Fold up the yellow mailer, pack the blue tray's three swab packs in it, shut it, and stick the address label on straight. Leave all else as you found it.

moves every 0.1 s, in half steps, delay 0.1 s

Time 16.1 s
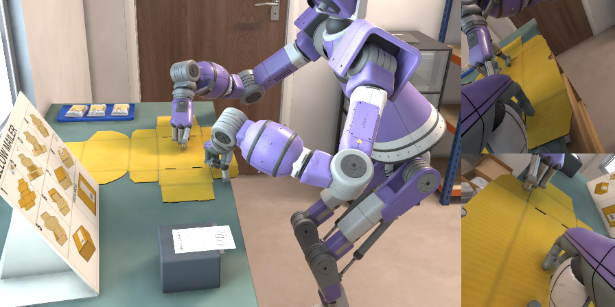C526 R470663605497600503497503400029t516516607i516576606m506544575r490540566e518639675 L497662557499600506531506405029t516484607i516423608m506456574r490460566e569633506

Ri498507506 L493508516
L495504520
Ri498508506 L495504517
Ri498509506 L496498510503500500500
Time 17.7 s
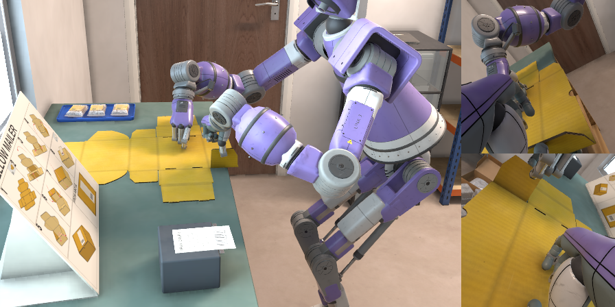C526 R470663606498600502497502400027t516517607i516576606m506544575r490540566e518639676 L495648572496598520531520407025t517480605i516423607m506456574r490460566e562634510

L493508535t500502500
Rt501498500 L493520535
L492528534t500503501
L492536531t499503501
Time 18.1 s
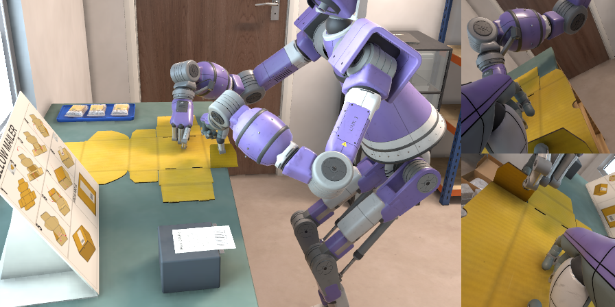C526 R470663606498600502497502400027t516517606i516576606m506544575r490540566e518639676 L494651580496597523531523408026t517481606i516423607m506456574r490460566e560637514

L492538528
Ri497513506 L493538524
Rt501498500 L495534517t500501500
L494526509t500501500
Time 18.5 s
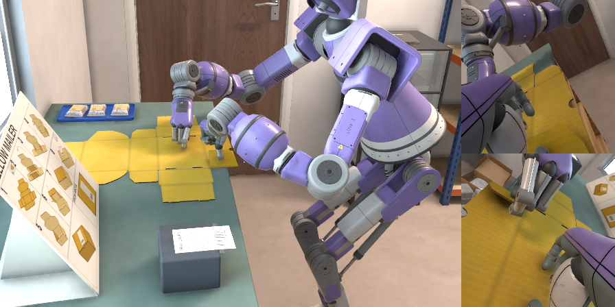C526 R470663606498600502497502400028t516517607i516576606m506544575r490540566e518639676 L493658586496597523531523408029t516484607i516423607m506456574r490460566e560641518

Rt501497500 L496506501
L498462490
L494422477
L474414461496500499500
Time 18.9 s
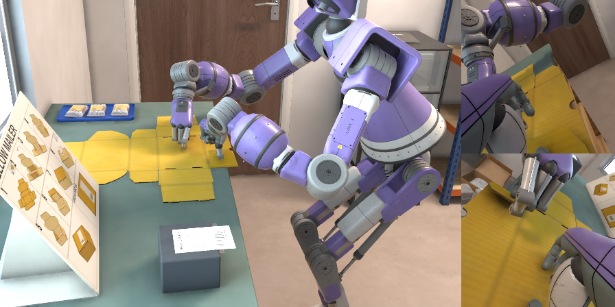C526 R470663606498600502497502400028t516517607i516576606m506544575r490540566e518639676 L493654585495597523531523408029t516484607i516423607m506456574r490460566e559641518

L449438450489500497500
L424468440484500496500t501499500
Ri497514505 L413496437483500497500
L407510435483500500500
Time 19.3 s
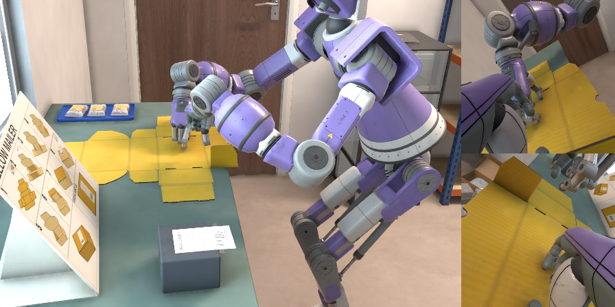C526 R470663606497600502497502400028t516517607i516576606m506544575r490540566e518639676 L481643574497599515531515406029t516484607i516423607m506456574r490460566e549632516

L409518436484500504500
Rt501497500 L412526436489500511500
L413534434492500520500
L414538436495498523500
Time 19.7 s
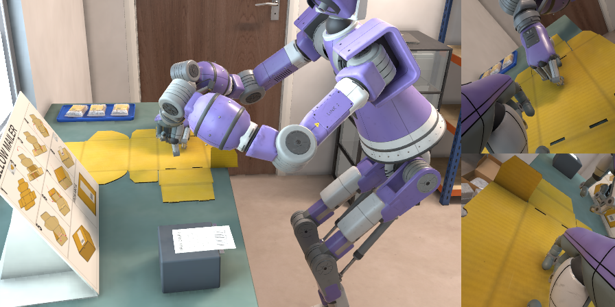C526 R470663606497600502497502400028t516517607i516576606m506544575r490540566e518639676 L462647560492600505530508405028t517483607i516423607m506456574r490460566e538624520

L420540441496498521500
L442552457497500517500
Rt501496500 L466558475497500511500
L483542489
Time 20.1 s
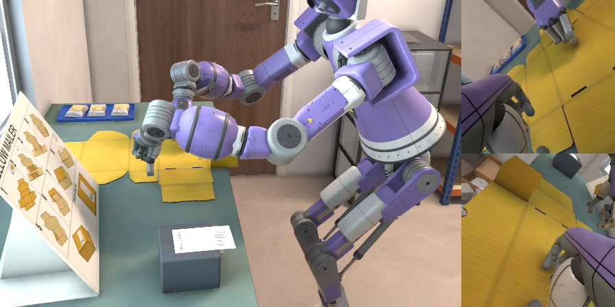C526 R470663606497600502497502400028t516517607i516576606m506544575r490540566e518639676 L448656550479598504529510405028t517483607i516423607m506456574r490460566e534622525

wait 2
Ri497514505
hold
L496504499
L494506497
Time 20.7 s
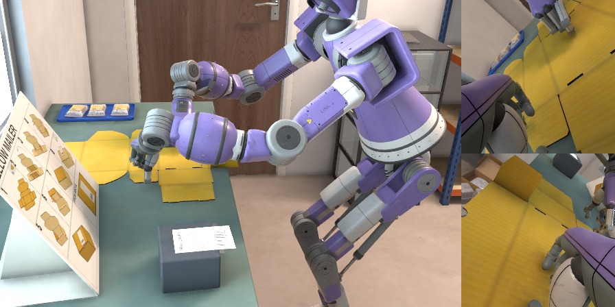C526 R470663606497600503497503400028t516517607i516576606m506544575r490540566e518639676 L447659549478597503530510405028t517483607i516423607m506456574r490460566e533623526

Ri497515505
hold
hold
L496516501
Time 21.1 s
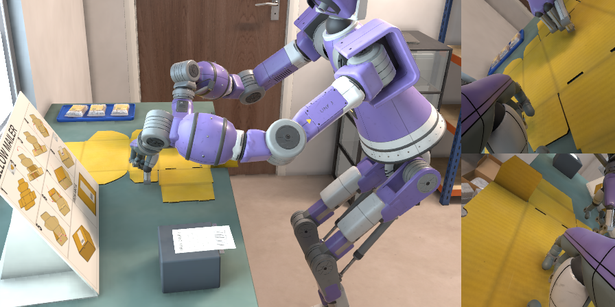C526 R470663606497600503497503400028t516517607i516576606m506544575r490540566e518639676 L447660549478597503530510405028t517483607i516423607m506456574r490460566e533623526

L494528506
L494524511
L496510516
L496504516
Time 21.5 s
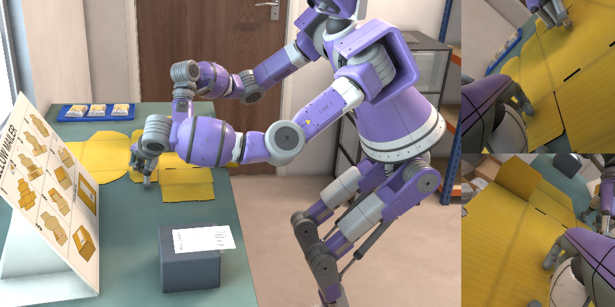C526 R470663606497600503497503400028t516517607i516577606m506544575r490540566e518639676 L446663550478597503530510405028t516483607i516423607m506456574r490460566e533624527

L496504516t500501500
L494498511
L494494509503500500500t500499499
L496486507504500501500
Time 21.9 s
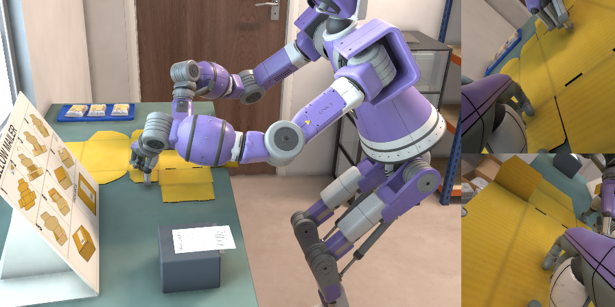C526 R470663606497600503497503400028t516516607i516576606m506544575r490540566e518639676 L446662552478597503530509405031t516486608i516423607m506456574r490460566e533625528

L494480509506500500500t500497498
L494474511507500501500t500496498
L495470517508500500500
Rt501496500 L493468524510500501500t500496498
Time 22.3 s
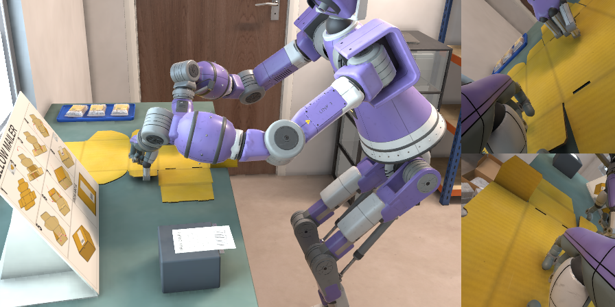C526 R470663606497600503497503400028t516516607i516576606m506544575r490540566e518639676 L446658553477597506530513405031t515486608i516423607m506456574r490460566e533624527

L492466531510500501500t501496498
L491470541510500501500t501495498
L491476547511500500500
L489488551513500501500t502497499
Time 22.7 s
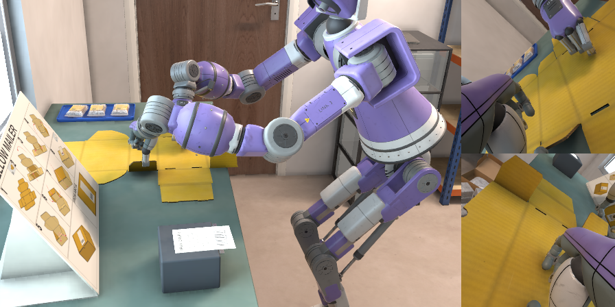C526 R470663606497600503497503400029t516516607i516577606m506544575r490540566e518639676 L445649559476596512530519406028t515482606i516423607m506456574r490460566e532622528

Ri497515505 L488498550513500501500
L488508544t502501500
L489518537506500500500t502503501
L490530535t502504501
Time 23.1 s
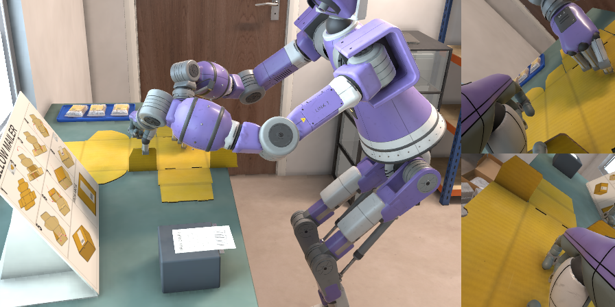C526 R470663606497600503497503400029t516516607i516577606m506544575r490540566e518639676 L443647569475595518529525408024t516478605i516423607m506456574r490460566e530623531

L492540534t501506502
L490536533t500504501
L492538528
L493540524
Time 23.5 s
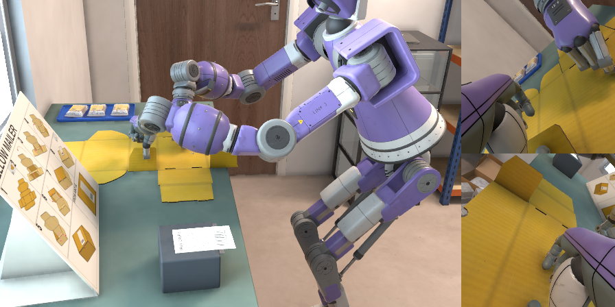C526 R470663606497600503497503400029t516516607i516577606m506544575r490540566e518639676 L442654576475595519529526408029t517484607i516423607m506456574r490460566e529626535

L495536517
L496528510
L496512504t499501500
L497470492
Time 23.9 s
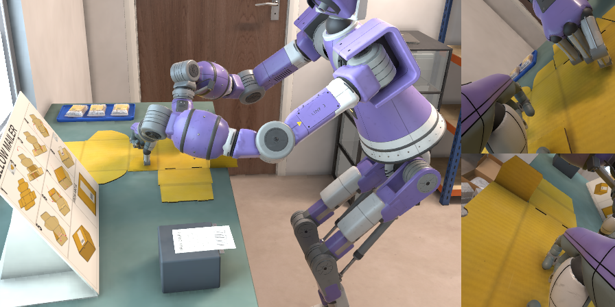C526 R470663606497600503497503400029t516516607i516577606m506544575r490540566e518639676 L442659579475595519529526408030t517485607i516423607m506456574r490460566e529629539

Rt501497499 L500432480t499500500e495472473
L511416463499500496500
Ri498514505 L522430449496500490500t500499500
L533462435491502483500
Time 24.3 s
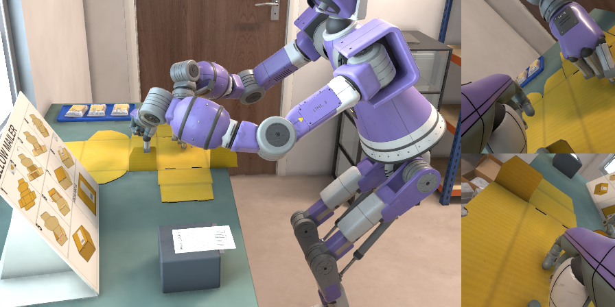C526 R470663606497600503497503400029t516516607i516577606m506544575r490540566e518639676 L444646574477596518530525408030t516485607i516423607m506456574r490460566e529624534

L544492426487502479500
L550506420488502477500
L551510419488502477500
L551516419490502482500
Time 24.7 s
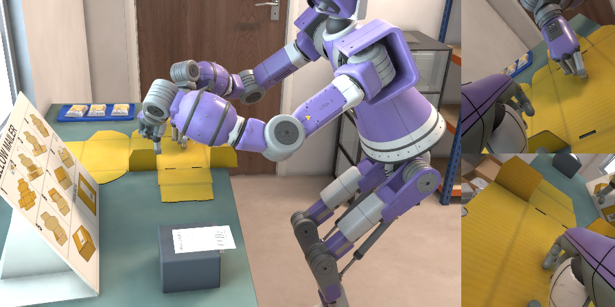C526 R470663606497600502497502400029t516516607i516577606m506544575r490540566e518639676 L455643558491599510532513406029t516484607i516423607m506456574r490460566e532620525

Ri497513506 L550522420493502487500
L550528417
Rt500497500 L551532419
L550534423
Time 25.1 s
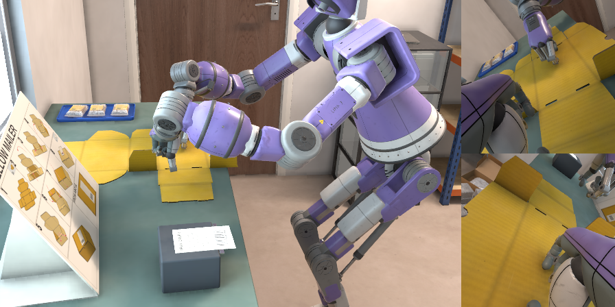C526 R470663606497600502497502400029t516516607i516577606m506544575r490540566e518639676 L466648540498600506531506405029t516484607i516423607m506456574r490460566e540620516

Rt500497499 L546538427
L532548447
L515554473
L504538490
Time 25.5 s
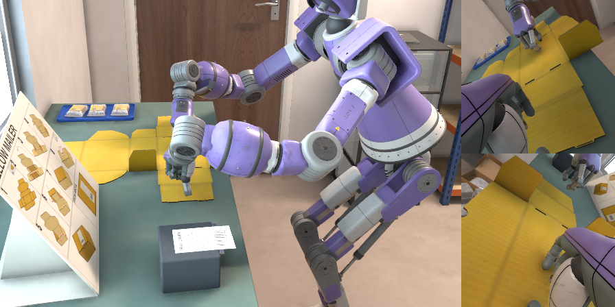C526 R470663606497600502497502400029t516516607i516577606m506544575r490540566e518639676 L475656527498600506531507405029t516484607i516423607m506456574r490460566e550623509

Rt500498499
hold
hold
hold
L493518501
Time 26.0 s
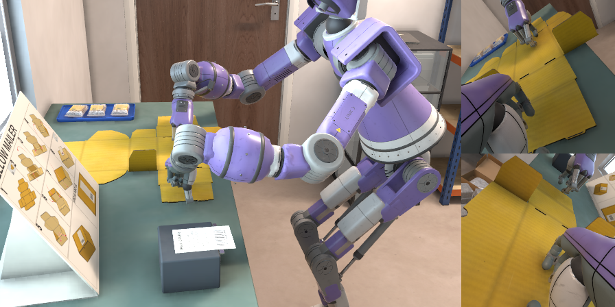C526 R470663606497600502497502400029t516516607i516577606m506544575r490540566e518639676 L476659527498600506531506405029t516484607i516423607m506456574r490460566e551625510

L492532506
L493526513
Ri497514505 L493510516
L495504517
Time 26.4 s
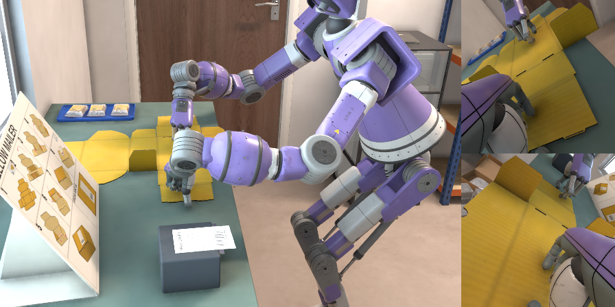C526 R470663606497600502497502400029t516516607i516577606m506544575r490540566e518639676 L475663528498600506531506405029t516484607i516423607m506456574r490460566e551626511

L495504517
L496498510506500500500
L496492507510500501500t501498499e500496497
Rt500498499 L496482507517500503500t501497498e501496496
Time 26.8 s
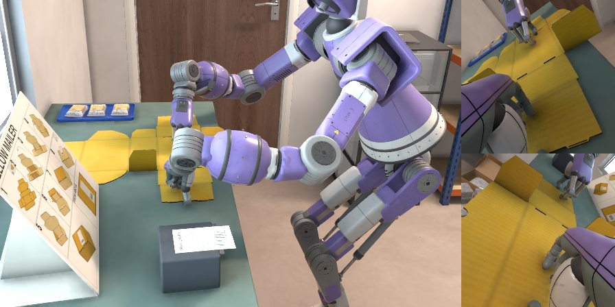C526 R470663606497600502497502400029t516516607i516577606m506544575r490540566e518639676 L475663530498600508531508405032t515486608i516423607m506456574r490460566e551627511

L496472507523500503500t502496498
L496464510528500503500t502495497
L494458514533500504500t502495497
L493458521534502505500t502494497
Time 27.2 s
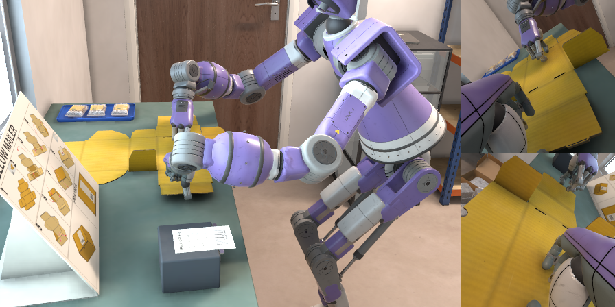C526 R470663606497600503497502400029t516516607i516577606m506544575r490540566e518639676 L475655531496597524531524408031t515486607i516423607m506456574r490460566e551626511

Rt500499499 L493462527537502505500
L492466534540500505500
L492472537540500505500
L490488535528500503500
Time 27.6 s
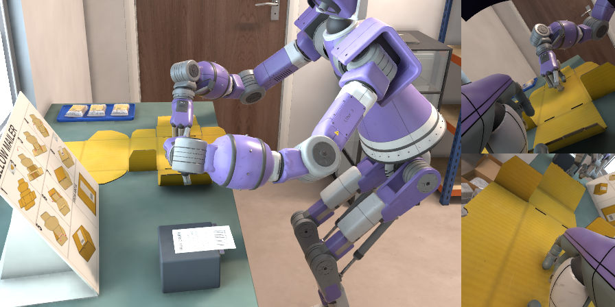C526 R470663606497600502497502400029t516517607i516577606m506544575r490540566e518639676 L474646536492587548529548417025t517480605i516423607m506456574r490460566e549626512

L493494524516500501500t500501500
L496498513507500501500t500502500
Rt500498500i498512506 Lt500502500
Lt500502500
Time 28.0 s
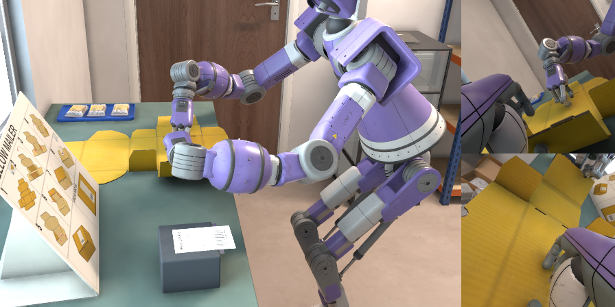C526 R470663606498600502497502400029t516517607i516578606m506544575r490540566e518639676 L473644541491582557528557423026t517481606i516423607m506456574r490460566e549630515

Lt499502500
L496504501t499503500
L496508504497500497500t499502500
L494510509493500499500
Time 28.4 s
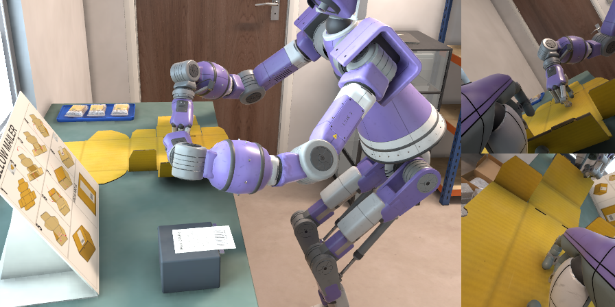C526 R470663606497600502497502400029t516516607i516577606m506544575r490540566e518639676 L473644542491582557528557423029t516483607i516423607m506456574r490460566e549630515

L495496517489500497500t500501500
L493478524486500497500
L490462535483500497500
L489458545479500496500
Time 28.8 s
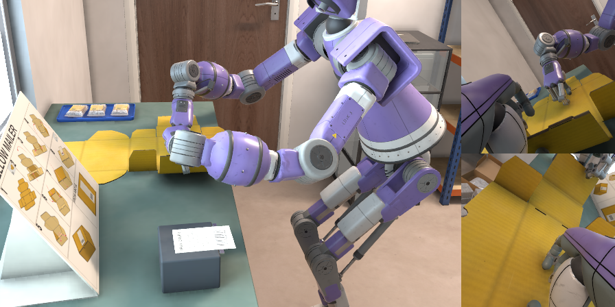C526 R470663606497600502497502400029t516516607i516577606m506544575r490540566e518639676 L472642545492587549529549418030t516484607i516423607m506456574r490460566e549629514

L488456561476500496500
L485458575473500496500
L484468585473500496500t500499499
L484480588476500496500e461478520
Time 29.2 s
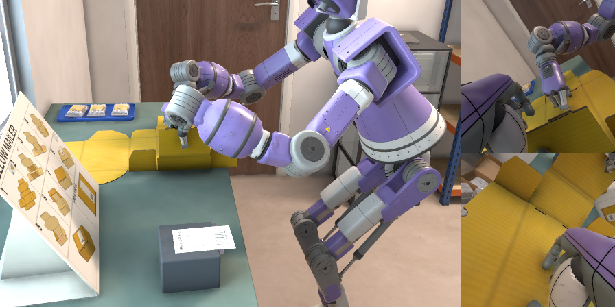C526 R470663606497600502497502400029t516516607i516577606m506544575r490540566e518639676 L471632558494595532530532410031t516485607i516423607m506456574r490459566e544625515

L488494558486500497500e475486514
L493496518496498499500
Ri498512506 L498466487t501498499
L503432472501498499500
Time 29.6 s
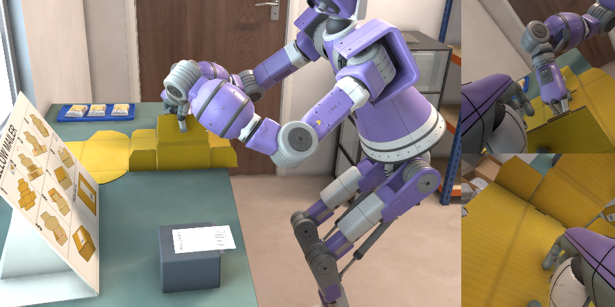C526 R470663606498600502497502400029t516516607i516577606m506544575r490540566e518639676 L469629568496597522531522407029t516484607i516423607m506456574r490459566e538621518

L504444476499488493500t500499499
L504478487496476490500
L506498494494470486500t500501500
L506500497494468486500
